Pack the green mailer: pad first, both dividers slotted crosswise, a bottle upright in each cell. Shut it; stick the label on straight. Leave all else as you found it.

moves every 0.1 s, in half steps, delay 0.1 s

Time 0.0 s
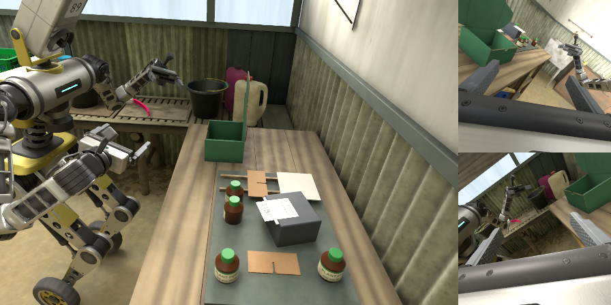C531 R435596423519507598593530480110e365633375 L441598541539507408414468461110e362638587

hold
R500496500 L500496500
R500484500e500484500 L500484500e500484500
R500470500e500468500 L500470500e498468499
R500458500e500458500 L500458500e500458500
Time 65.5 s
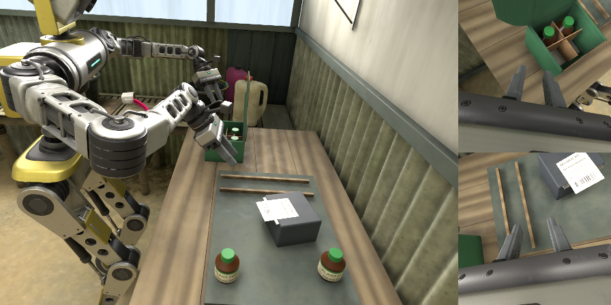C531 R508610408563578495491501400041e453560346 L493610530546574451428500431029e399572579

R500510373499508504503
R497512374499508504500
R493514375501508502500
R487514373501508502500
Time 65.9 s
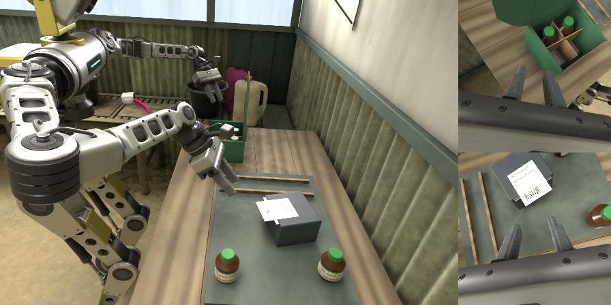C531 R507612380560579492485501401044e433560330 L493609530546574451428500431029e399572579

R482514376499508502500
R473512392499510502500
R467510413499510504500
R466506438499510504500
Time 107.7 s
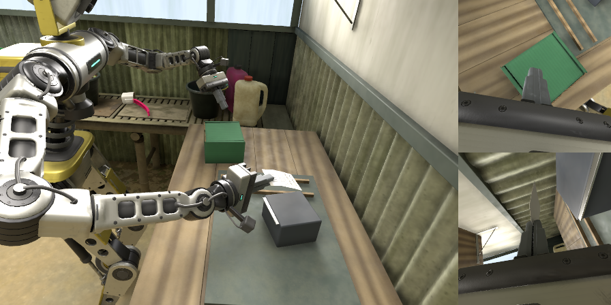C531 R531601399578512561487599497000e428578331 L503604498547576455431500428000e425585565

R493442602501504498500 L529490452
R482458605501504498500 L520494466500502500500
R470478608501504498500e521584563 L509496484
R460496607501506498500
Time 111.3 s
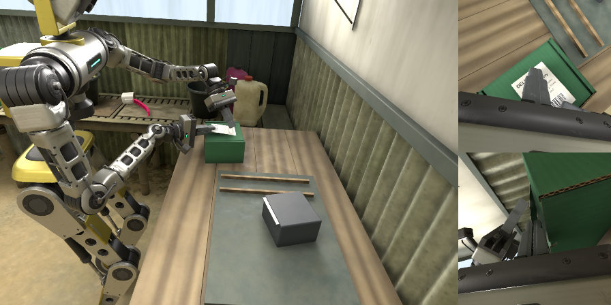C531 R491620487587510549489599499000e411629397 L509620489546576455430500429000e428592558

L500522500
L500512500
hold
hold
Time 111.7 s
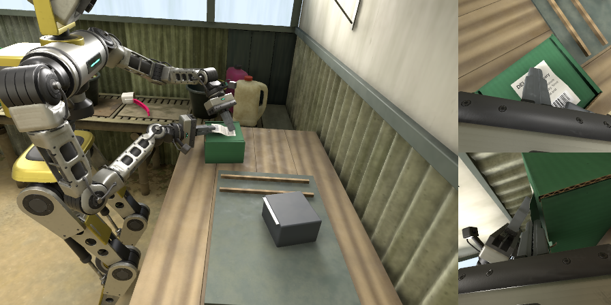C531 R491620487587510549489599499000e411629398 L509621489546576455430501429000e428593558

R498494499500500500512
R496490499
R478488489e499500481
R461490478e496500463
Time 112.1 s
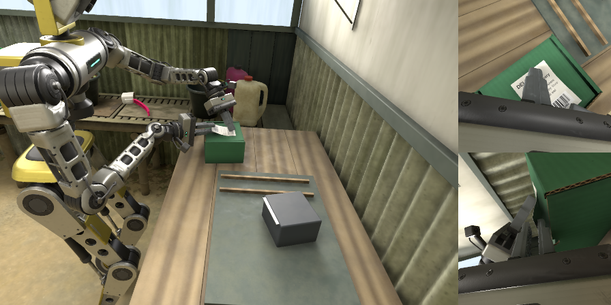C531 R489618486587510549489599499012e411629396 L509621489547576455430501429000e428593558

R452486471e494500457
R449480468500500500512e498498456
R445470467e500496456
R445462467500500500506e507492460
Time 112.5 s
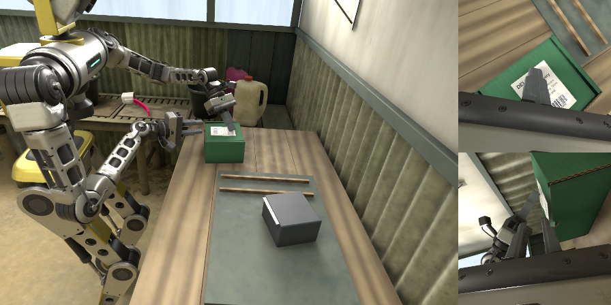C531 R477613479587510549489599499024e411628386 L509621489547576455430501429000e428593558

R453466474e515492469
R468474482e519492478
R484486491e514496489
R497496497e505498497
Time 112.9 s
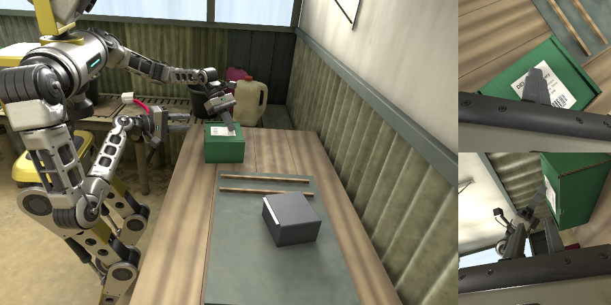C531 R469607475587510549489599499030e414627381 L509621489547576455430501429000e428593558

Re502500501
hold
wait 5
L498494501501498502500
L494480500501492502513
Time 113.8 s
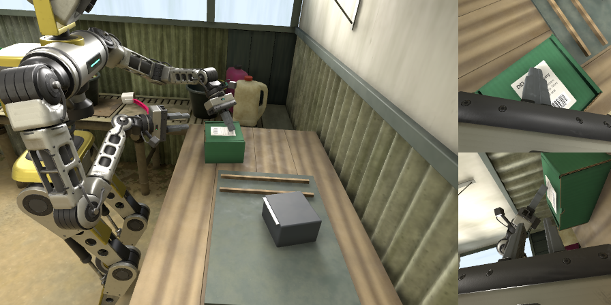C531 R469607475587510549489599499030e414627381 L509621489546576455430501429000e428593558

L488478499500478500500
L481492501500468500510
L479500500500466500500
L482502499500470500503
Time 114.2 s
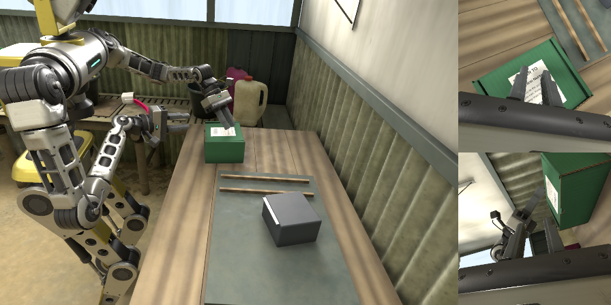C531 R470607475587510549489599499030e414627381 L505618489553577464444500417023e426594558

L486508498500478500500
L492514500500486500500
L496520501500492500500
L498522501
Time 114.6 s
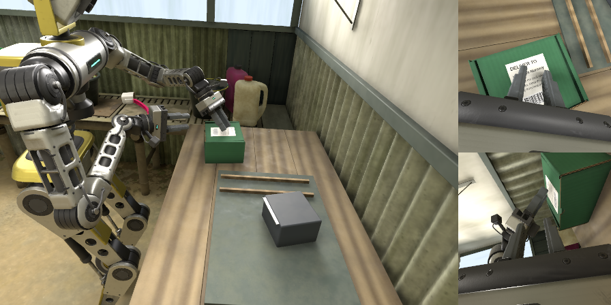C531 R470607475587510549489599499030e414627381 L503621489558576473457500410026e425596557

L498516501499498502500
L498510501
R502502501 L496498501
L490486499
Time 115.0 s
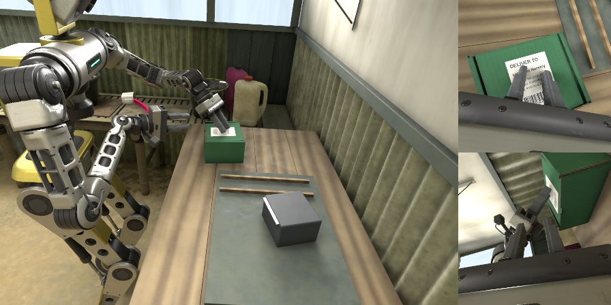C531 R470607475587510549489599499030e414627381 L503621489559576473458500409026e425597557

L475480499
L463488498
L468504497
L482512497
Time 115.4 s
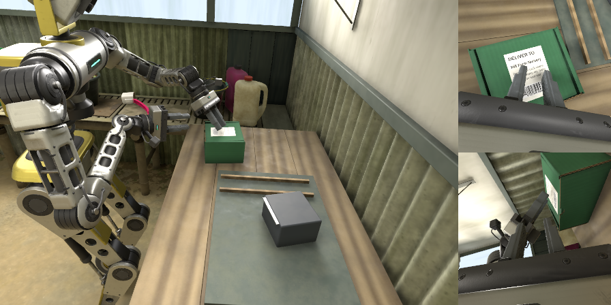C531 R470607475587510549489599499030e414627381 L497619489558577473458500409026e422596559

L492520498
L496522499
L498514501
hold
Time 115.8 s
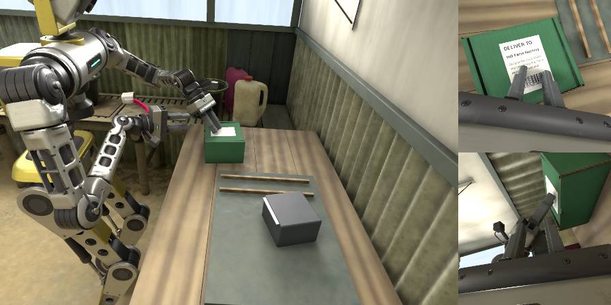C531 R470607475587510549489599499030e414627381 L495622488559576473458500409026e421597559

hold
R499500502500500500530 L499488504
L496468513499502502510
R500500500 L491460543500510500500
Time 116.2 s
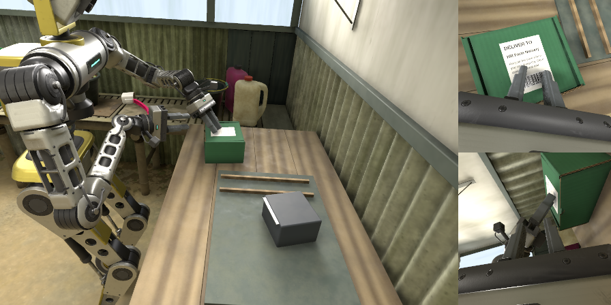C531 R470607475587510549489599499060e414627381 L495619490558576472457500410027e421595561

L484470577501516498520
L479476600499520498500
L477480608497522497508
L478480602497520497500
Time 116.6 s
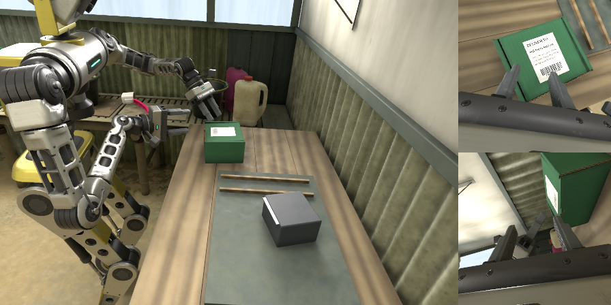C531 R470607475586510549489599499060e414627381 L491613507555576465447500415055e405580575

L480482588498518499505
L485486566500514500500
L488492547501510498500
L495496524
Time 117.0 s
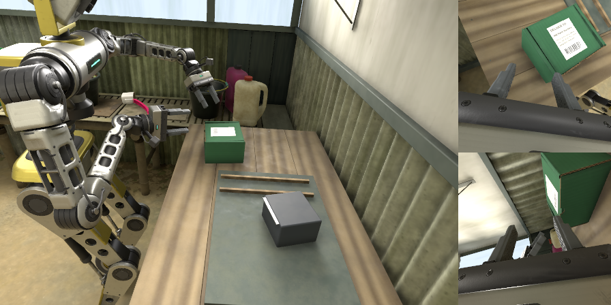C531 R470607475587510549489599499060e414627381 L487610525552574458436500423060e393567580

hold
hold
hold
hold
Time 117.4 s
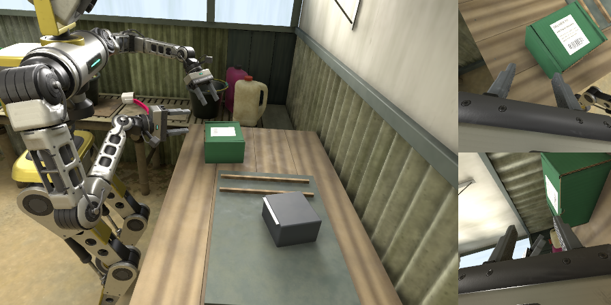C531 R470607475587510549489599499060e414627381 L487610526552574457436501423060e393566580

hold
hold
hold
hold
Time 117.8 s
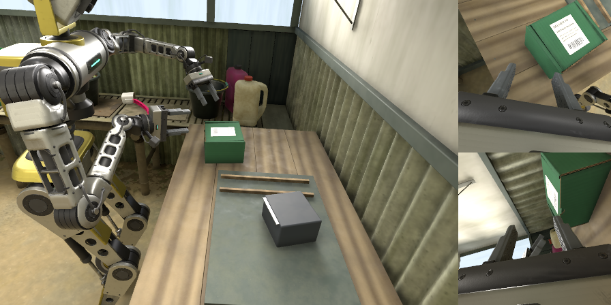C531 R470607475587510549489599499060e414627381 L487610526551574457436500423060e393566580

hold
hold
hold
hold
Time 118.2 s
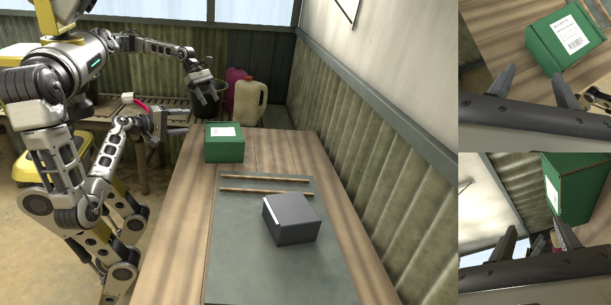C531 R470607475587510549489599499060e414627381 L487610526551574457436500423060e393566580

done
